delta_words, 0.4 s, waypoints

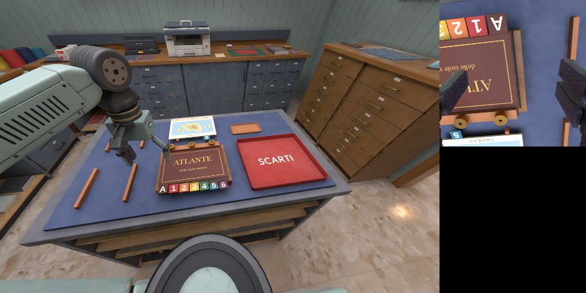R -209 334 284, 0 100 -1, -100 0 -4, 95. Base. Camera 1351, 0 71 71, 100 0 0

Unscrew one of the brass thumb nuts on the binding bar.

R right 14 down 16 away 91 cw 7 close 54
